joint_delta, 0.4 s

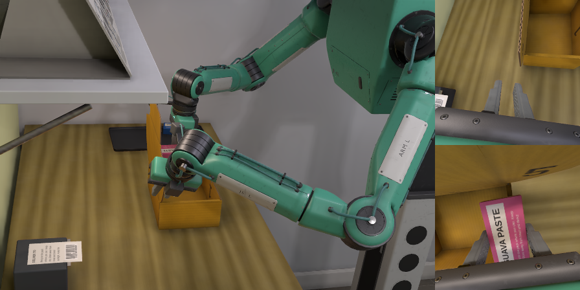R joints 30 33 -46 104 41 -97 44, 535 -201 124, 9 0 -100, 5 -100 0, 58. L joints 31 29 -33 93 65 -75 116, 629 135 184, 19 -59 -79, -97 0 -24, 20. Torso joints 868. Base. Camera 822 1290 862, -24 -87 -42, -97 22 9

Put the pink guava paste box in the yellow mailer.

R535365436442438471586499 L500500500501500500500500
